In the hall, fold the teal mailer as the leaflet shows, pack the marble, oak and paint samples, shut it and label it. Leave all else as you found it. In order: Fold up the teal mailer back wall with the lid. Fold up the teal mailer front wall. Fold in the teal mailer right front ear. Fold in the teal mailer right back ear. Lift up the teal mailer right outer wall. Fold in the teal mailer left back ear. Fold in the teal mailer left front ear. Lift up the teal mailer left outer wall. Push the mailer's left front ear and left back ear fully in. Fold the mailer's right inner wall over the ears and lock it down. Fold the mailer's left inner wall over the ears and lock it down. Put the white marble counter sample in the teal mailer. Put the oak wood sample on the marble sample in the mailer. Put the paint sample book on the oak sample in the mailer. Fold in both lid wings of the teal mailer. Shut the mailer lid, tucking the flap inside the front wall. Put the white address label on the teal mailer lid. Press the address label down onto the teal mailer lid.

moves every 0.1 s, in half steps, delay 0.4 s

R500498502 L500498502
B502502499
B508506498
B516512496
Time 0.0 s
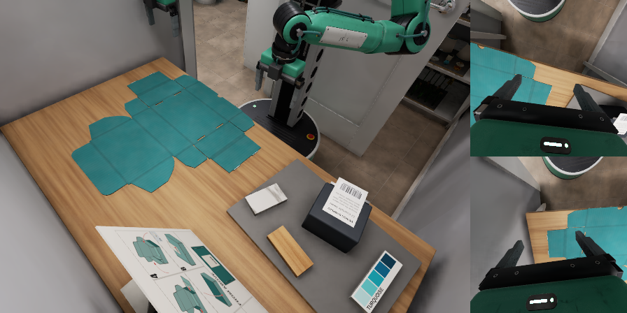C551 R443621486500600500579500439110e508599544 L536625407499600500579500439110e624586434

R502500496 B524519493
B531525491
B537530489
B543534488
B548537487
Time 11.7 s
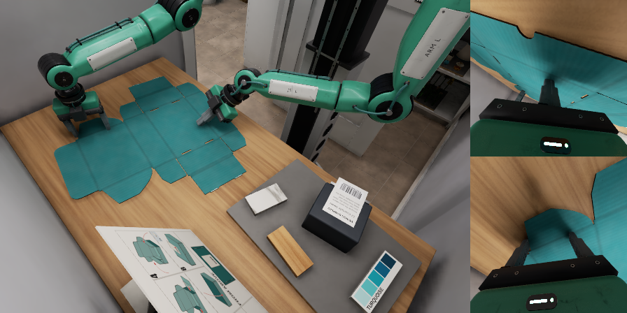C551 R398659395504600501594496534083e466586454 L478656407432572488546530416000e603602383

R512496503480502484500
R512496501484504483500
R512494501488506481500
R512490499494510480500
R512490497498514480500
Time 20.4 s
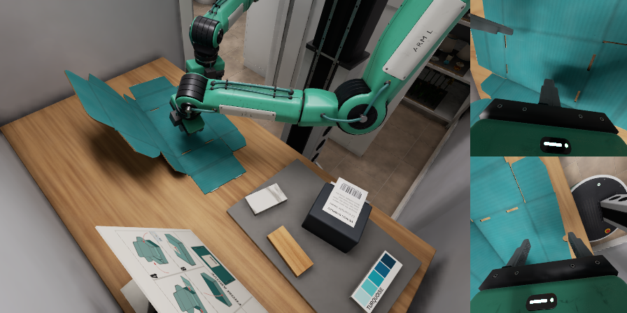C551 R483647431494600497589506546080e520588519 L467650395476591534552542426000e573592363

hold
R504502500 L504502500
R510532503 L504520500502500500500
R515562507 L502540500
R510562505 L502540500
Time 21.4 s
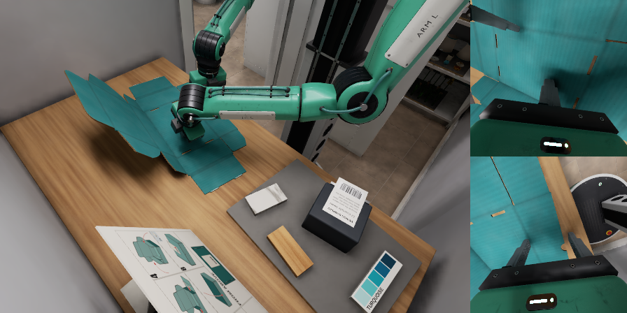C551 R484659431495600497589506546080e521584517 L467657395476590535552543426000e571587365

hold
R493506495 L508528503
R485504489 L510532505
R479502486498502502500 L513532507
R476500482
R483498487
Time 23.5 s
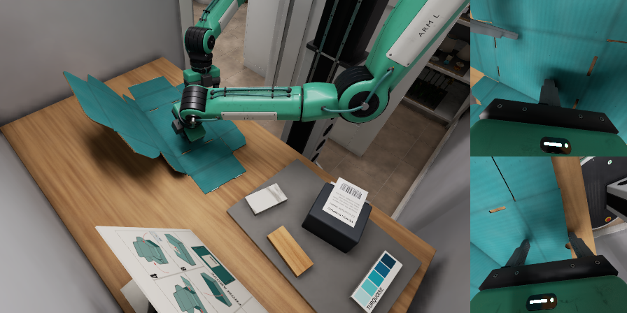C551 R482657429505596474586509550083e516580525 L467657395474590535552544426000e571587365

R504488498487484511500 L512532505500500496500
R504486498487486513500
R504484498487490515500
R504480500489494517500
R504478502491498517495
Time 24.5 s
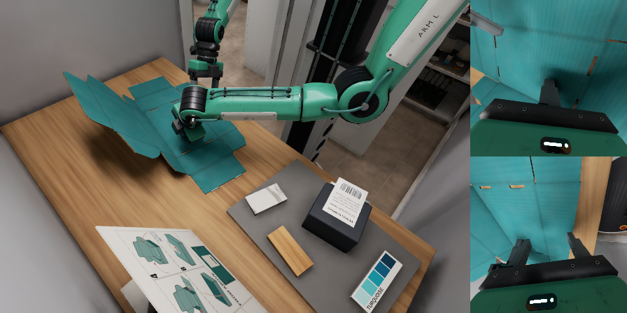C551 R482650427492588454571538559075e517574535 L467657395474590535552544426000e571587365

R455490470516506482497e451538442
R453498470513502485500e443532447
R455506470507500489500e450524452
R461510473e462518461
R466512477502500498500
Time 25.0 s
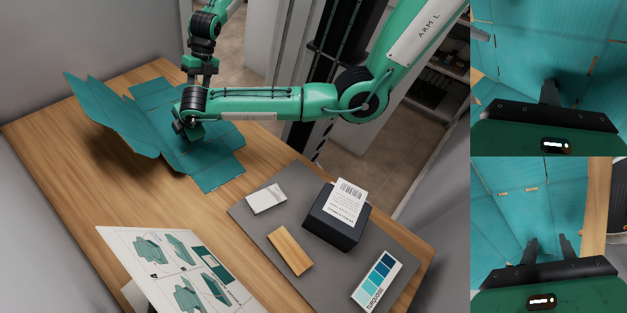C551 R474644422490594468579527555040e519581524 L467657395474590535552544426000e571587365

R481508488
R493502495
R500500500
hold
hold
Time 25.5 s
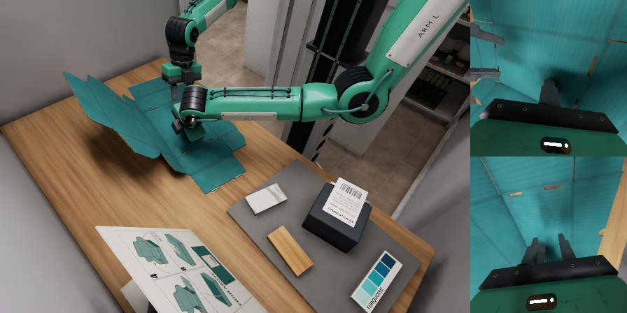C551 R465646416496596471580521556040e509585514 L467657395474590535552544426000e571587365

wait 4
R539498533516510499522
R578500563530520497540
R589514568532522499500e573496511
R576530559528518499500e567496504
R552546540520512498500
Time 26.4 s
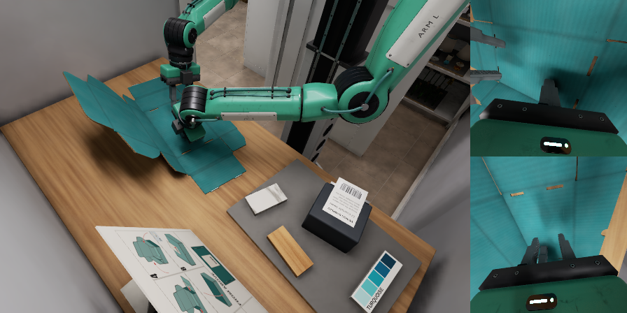C551 R468646418495597475582518555050e511585515 L467657395474590535552544426000e571587365

R528552524510506499500
R511546509504502500500
R502534502
R498518498
hold
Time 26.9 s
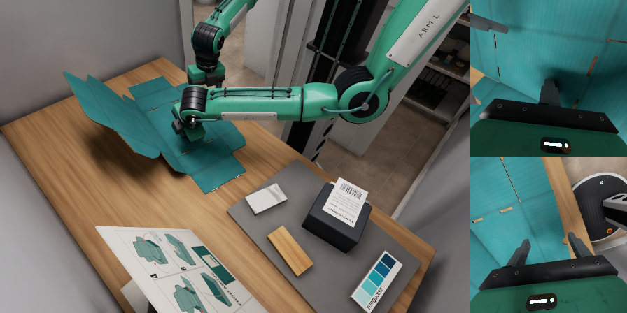C551 R484655431494600496589507546080e525584516 L467657395474590535552544426000e571587365

hold
R491504495 L513536507
R483502489 L513538507
R475500486498500502500
R475500486
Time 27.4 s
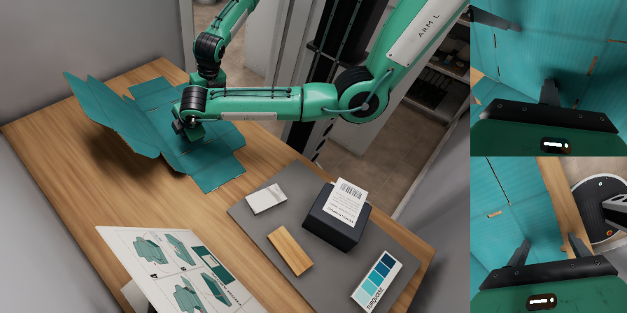C551 R484659431495600498589506546080e524585515 L467657395474590535552544426000e571587365

R483498491
hold
hold
R483496491
R481496490496500502507
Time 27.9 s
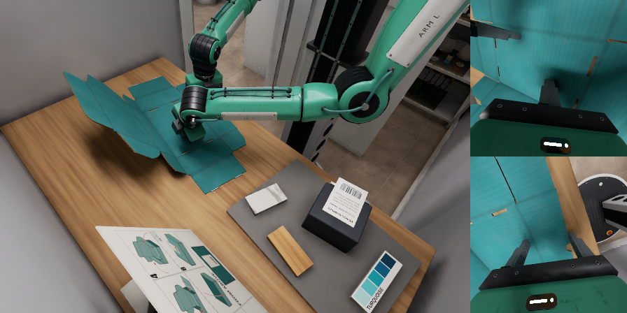C551 R482659430496600498589504546083e522586513 L467657395473590535551544426000e571587365

R481492490488500499500
R483490489480500496500 L513540507
R485490489476500496500
R487490489476498496500
R487490489476498498500
R487490489476496498500e500488524
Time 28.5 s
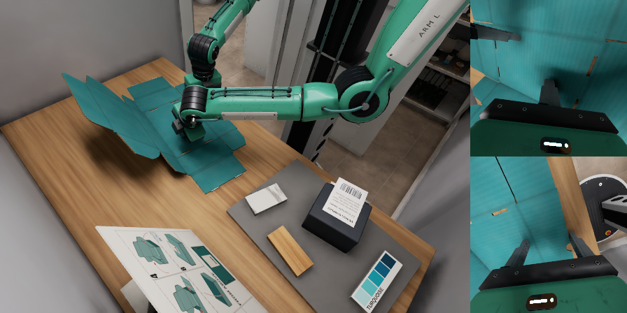C551 R481659430498600496588504547084e520586514 L467657395473590535552544427000e571587366

R487488489478494500500
R489488489480492504500
R489488489481490508500
R491486489483488512500
R491486489485486513500
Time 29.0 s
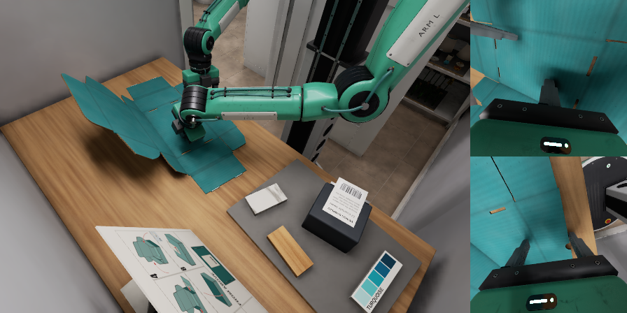C551 R481657429505597477587507549084e519582521 L467657395473590535552544427000e571587366

R493486489485484513500
R493484491485486515500
R493480491486490517500
R493476493486494519500
R493474495488496521490
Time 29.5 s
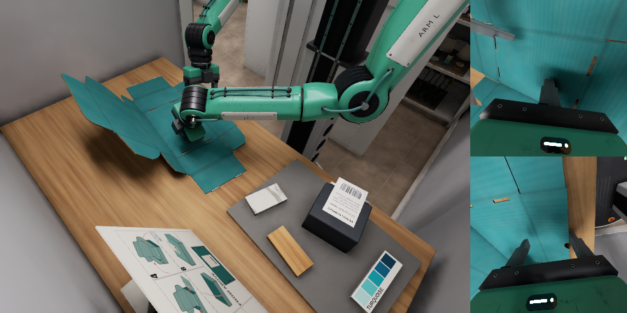C551 R482655428503593463579520558083e517578529 L466657395473590535552544427000e571587366

R491472495494502519500
R485468493499510516483e549502490
R477472488509514507500e539516468
R468476481516514497484e510530453
R457482472517512488500
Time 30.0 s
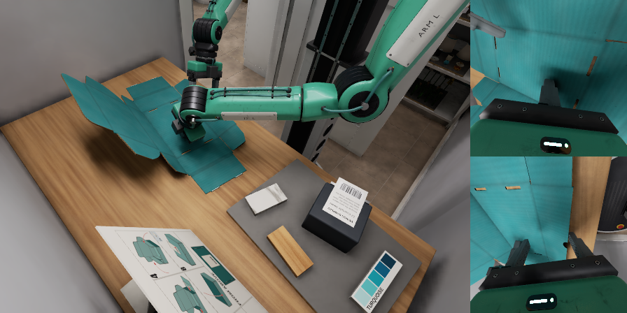C551 R482650428493589455571537560074e522574534 L466657395473590535552544427000e571587365

R451490466517508484495
R449496466513502487500
R451504468507500491500
R455510470504500496500
R462514475502500498500
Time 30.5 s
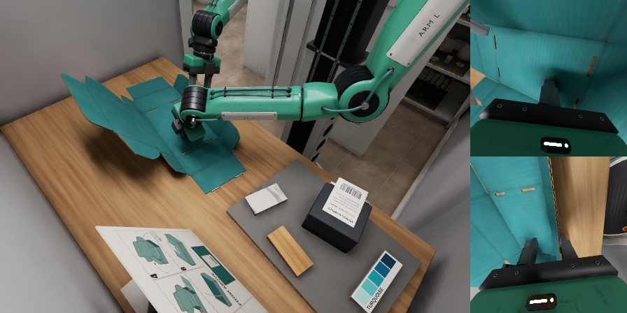C551 R477644425488593465577531556045e525579525 L466657395473590535552544427000e571587366

R474510484
hold
R496498498
hold
R500498502e510500501
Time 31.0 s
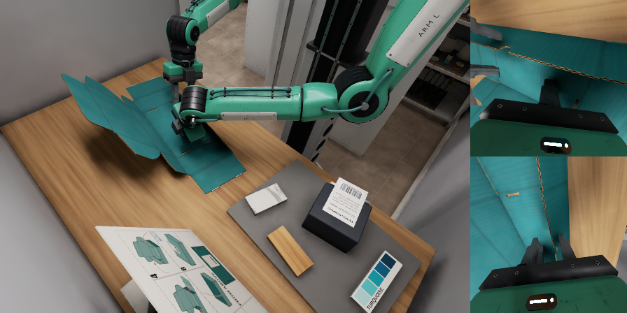C551 R465646416496596472580520557041e512586513 L466657395473590535552544427000e571587366

R514490519e520494520
R531482535498498502500e528482542
R542478544e533476551
R544476542498498502495e535474549
R539468535e532476543
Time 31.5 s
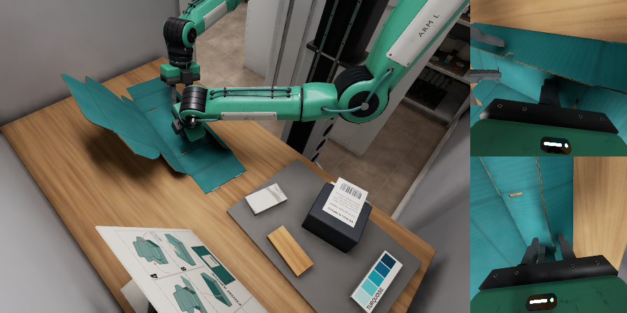C551 R465646416496596471580520557040e513586514 L466657395473590535552544427000e571587366

R533464533498504500486e535476537
R517480555495534490500e559472535
R499504580492564479489e587470528
R490516591490578473500e598470515
R486520590490582473495
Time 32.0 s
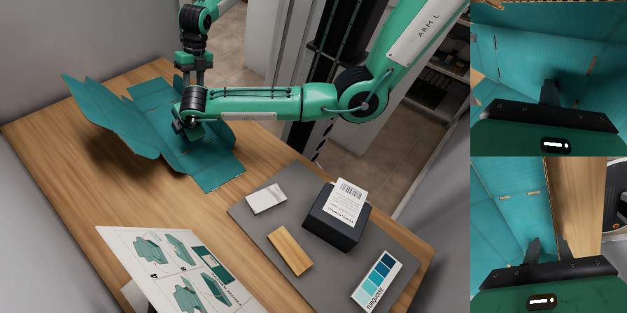C551 R475640426495595470579522558035e520580524 L466657395473590535552544427000e571587365

R481524576492584473500
R476530562493582470500
R470534549493580470500e547518442
R465538539495578470491e534528431
R462538528495570472500
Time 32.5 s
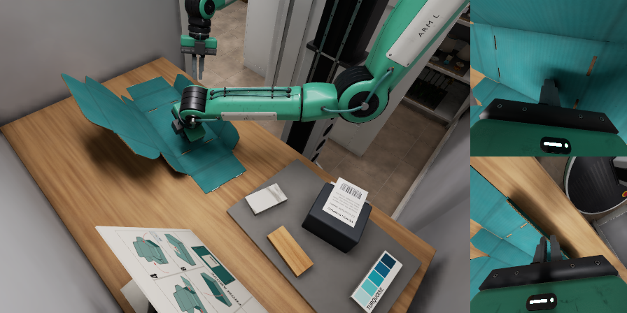C551 R476640445494594466599509507008e541573530 L466657395473590535552544426000e571587365

R455536516496562476500
R452526502499544484500
R451514490499526490500
R452502480500512496500
R455494472
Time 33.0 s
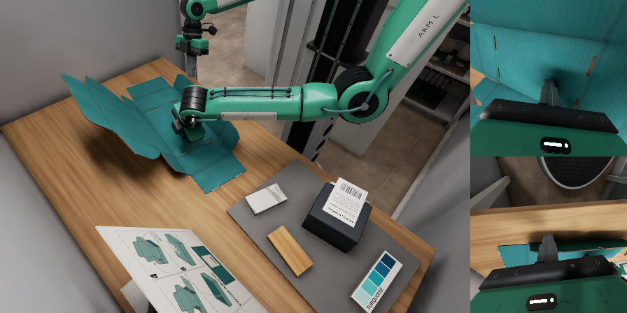C551 R468649458495593465578482440000e552577516 L466657395473590535552544426000e571587365

R461492463
R464496459e467520467
R470498453
R479496448
R493494444
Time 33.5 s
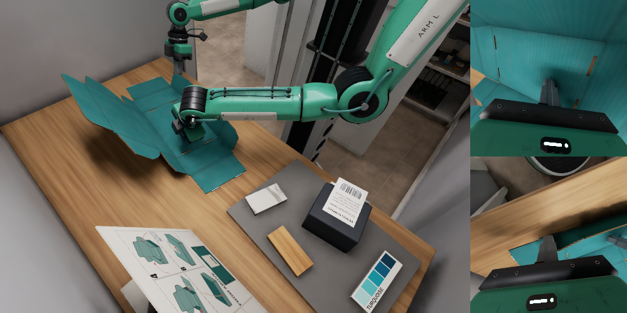C551 R455651454495593465560475424000e542585506 L466657395473590535552544426000e571587366

R501494448
R512494451
R520496454
R529498461
R528498473
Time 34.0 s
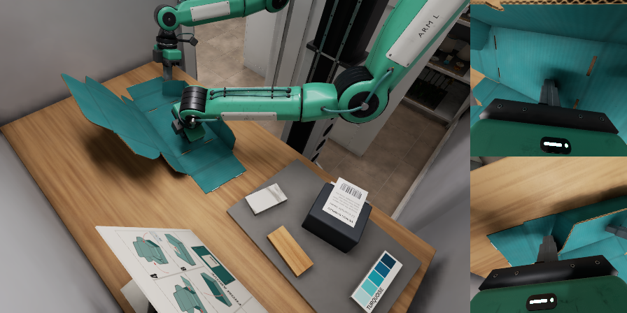C551 R450650442495593465560475424000e537589499 L466657395474590535552544426000e571587366

R505496508
R476494544
R464496568500498500500e479498534
R460500568502496502500
R442506549505492506500
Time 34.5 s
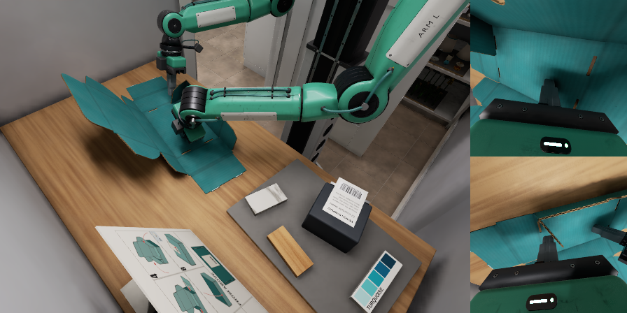C551 R456649432495593465560475424000e540589494 L466657395473590535552544427000e571587366

R420510525507486509500
R400514501507482509500
R390514486509480509500
R389512472507478507500
R396508461504478504500e386502464
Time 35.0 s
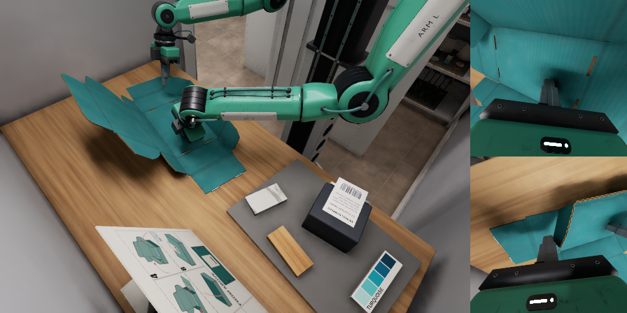C551 R444649446493594467564478426000e529589502 L466657395473590535551544426000e571587365

R409504450500478498500e391496454
R426502438495480492500e399492449
R452502434487480493500e426492455
R480504436480480496500
R510504451478484498500
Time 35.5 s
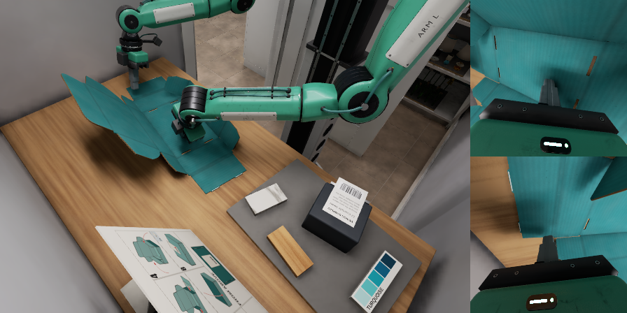C551 R418652441493595470577486438000e505591497 L466657395474590535552544426000e571587365

R528500471480490500500
R536498499486494499500
R536494519494498501500
R539494529
R545498530
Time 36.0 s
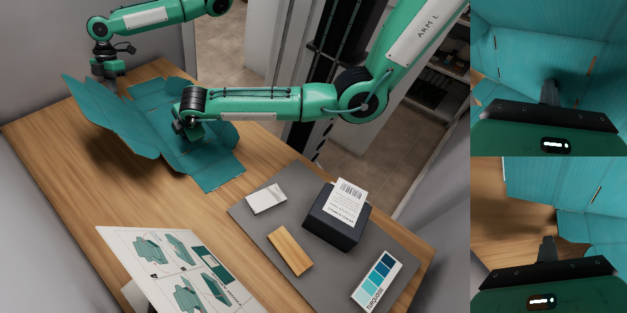C551 R408653425504591458586475455000e489589487 L466657395474590535552544426000e571587365

R547500528
R551500526
R552500517e550502518
R551498511
R553496503
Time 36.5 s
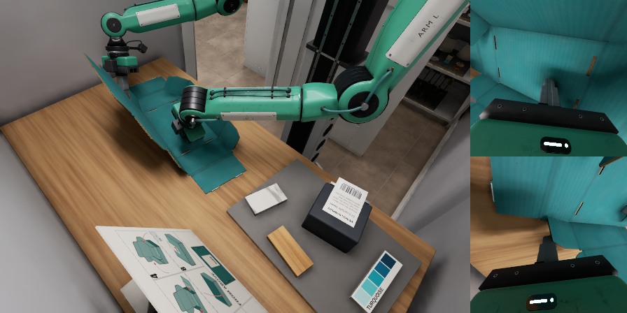C551 R419651429505588453587473459000e500590495 L466657395474590535552544426000e571587365

R552496495
R549496486
R544496478
R537496469
R529496463
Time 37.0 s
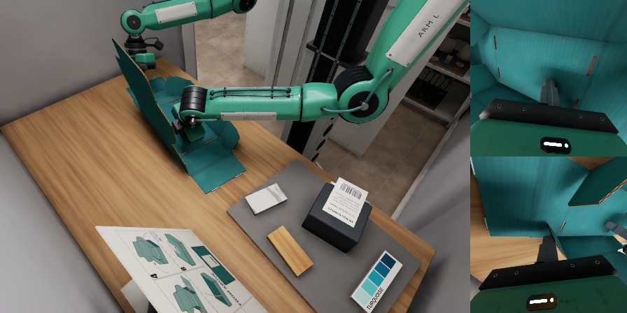C551 R433650432505588453587473459000e513590500 L466657395474590535552544426000e571587366

R522498460e514506475
R513500467
R490496501
R465494537
R449496553
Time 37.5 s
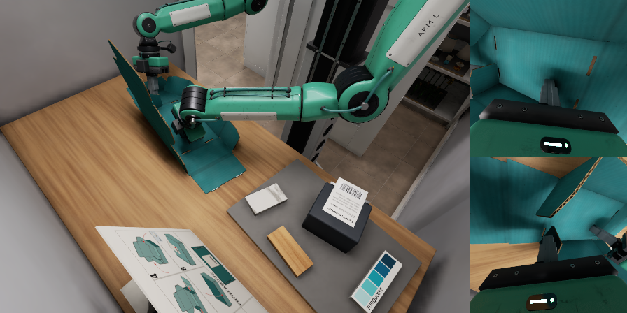C551 R443649425505588453587473459000e519591496 L466657395474590535552544426000e571587366

R444498547504502498520
R457500540510508497500
R477502532516512499540e490500497
R497504530524516498525
R508504525526518498500
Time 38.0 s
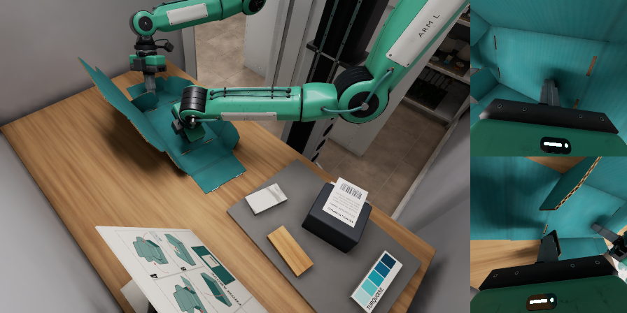C551 R438648428505588453587473459000e515591498 L466657395474590535551544426000e571587366

R509504515516514497500
R503502506
R498500502502500500500
hold
hold
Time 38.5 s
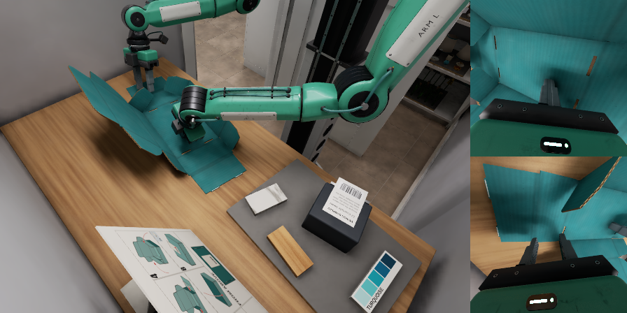C551 R433649437502595469580480444045e513591498 L466657395474590535552544426000e571587366

hold
R507502509512508497525
R514506521522518496540
R516508527528520495540
R515508529528520495538
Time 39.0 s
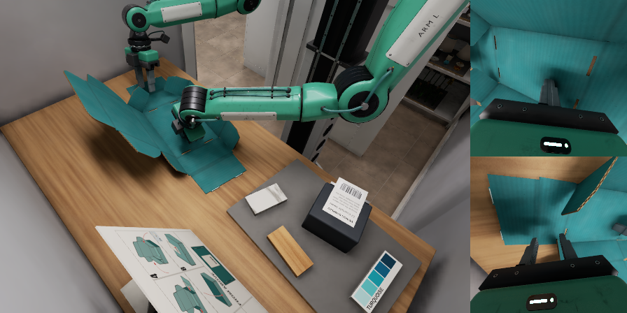C551 R433649438502595470580480443045e513591498 L466657395474590535552544426000e571587366

R499512538524516496500
R488522547518512496500
R478528548510508499500
R476530540504504500500
R484530524
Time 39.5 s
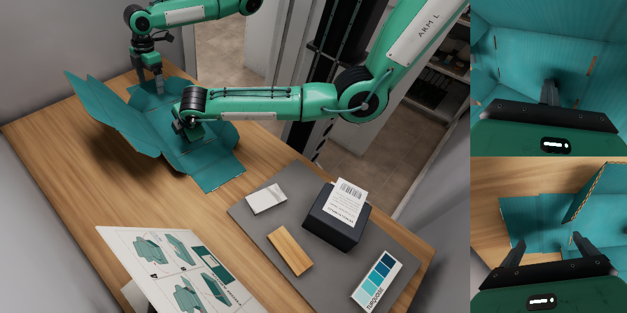C551 R436650443503599487571489430110e514591497 L466657395474590535551544426000e571587366

R497528506
R500516498
hold
R500502500
hold
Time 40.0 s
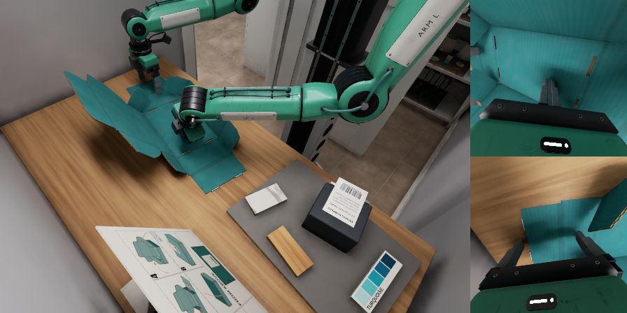C551 R432658453504600496566494425110e511591498 L466657395474590535552544426000e571587365

hold
R500506500
R500510500
hold
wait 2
R503506492
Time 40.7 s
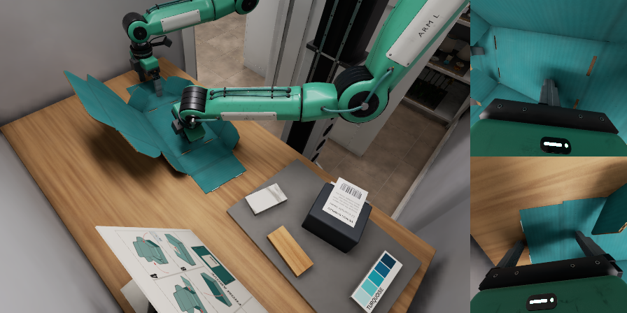C551 R432659453503600496566495425109e511591498 L466657395474590535551544426000e571587366

R509504485
R512502479
R512500479
R509500485
R507498487496498498500
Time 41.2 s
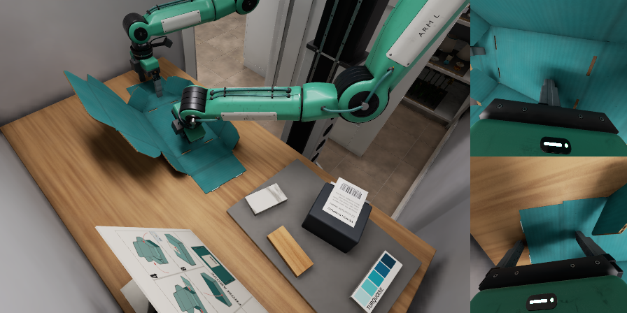C551 R432659453502600497566497425110e511591498 L466657395473590535551544426000e571587366

R507494487490498505500
R507490487483498512500
R507490489479498514500
R507490489479500514500
R507492489479500514500e543498508
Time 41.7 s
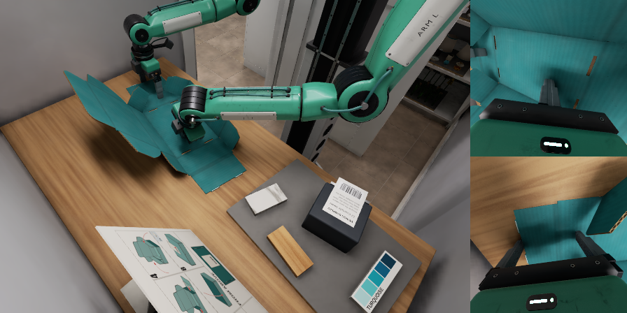C551 R433659451502600497565497424110e513591497 L466657395474590535552544426000e571587365

R507492489479502512500
R505492488478504506500
R503492488480508502500
R501488488482512496500
R501486488481514492500
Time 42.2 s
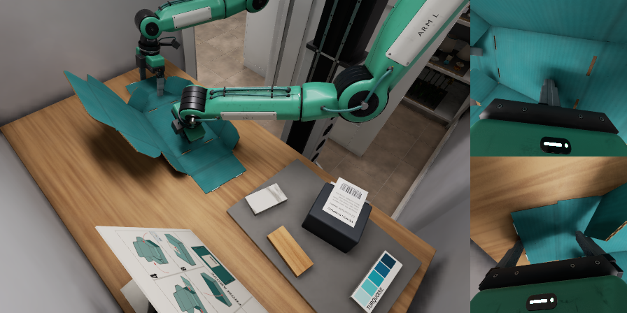C551 R433657451487597481566494425110e523590501 L466657395474590535552544426000e571587365

R499486490481514490500
R499484490481514490500
R499476492483512489500
R501466492483510489500
R501456494485506487500
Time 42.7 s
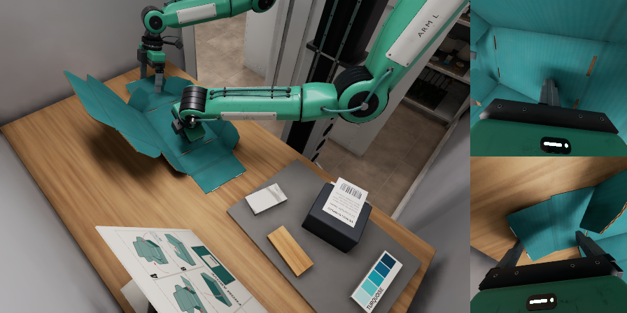C551 R432653450484593468557482420110e526590501 L466657395474590535552544426000e571587365

R503448494487502487490
R507438491493498489500
R513434487499494490480
R520436476505490490500
R529444463507488491476e483504491
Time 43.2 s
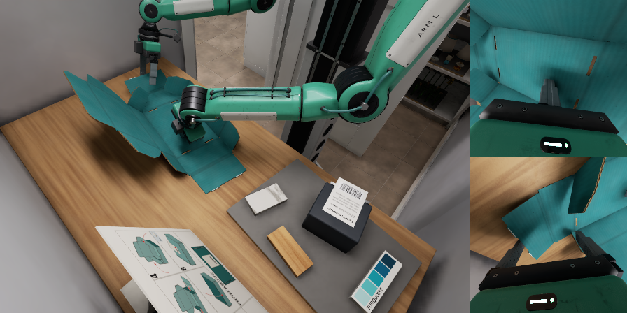C551 R432645448489589456548466419110e525590501 L466657395474590535552544426000e571587365

R538458452509486493500e488504483
R545476444512484495488e494504480
R545494442510488499500e502506478
R541508442508492501500e512506475
R539516446508496501500
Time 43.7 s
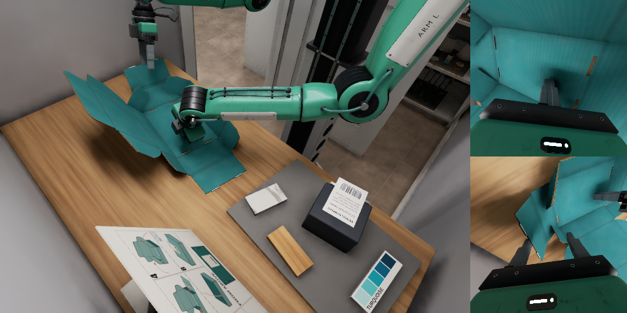C551 R437629443500591458551464422059e521590501 L466657395474590535552544426000e571587365

R536518453506500503500
R521514470
R507506489
hold
hold
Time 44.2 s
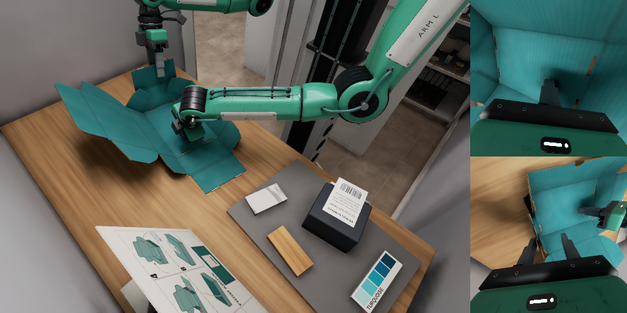C551 R447628429503594467557471423051e523591496 L466657395474590535552544426000e571587366

hold
hold
R476490518500500500497
R451478539
R443472553502500502492
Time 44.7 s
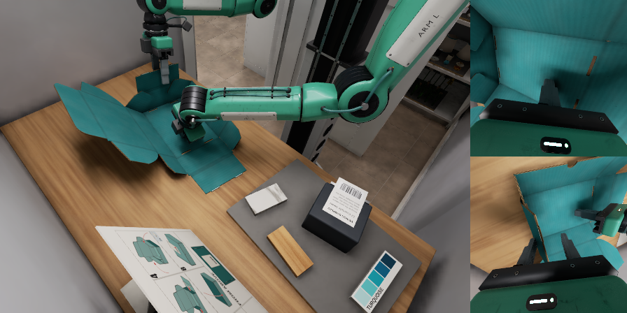C551 R450630425502595468557473422051e525591494 L466657395474590535552544426000e571587366

R449472557504500502481
R455466554504500502500
R468464541504500502487
R509486493508498503500e499502492
R551514445516498503490 L514536505
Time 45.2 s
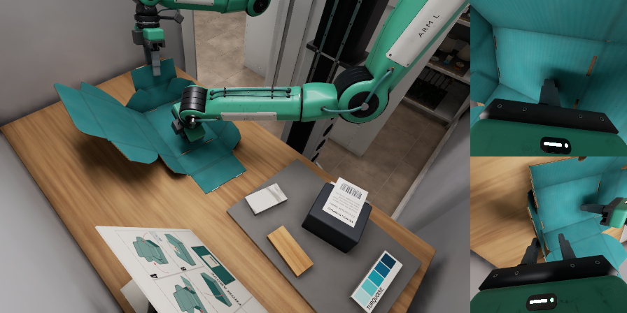C551 R441626434501595469557474422031e517591499 L466657395474590535552544426000e571587365

R573530419520498502500 L514516505
R573534417520498502495 L516494503
R566546428514500503500 L525480488494502497500
R557562439508500501500 L535472465488504501500
R542584456504498502500 L551474437482506506500
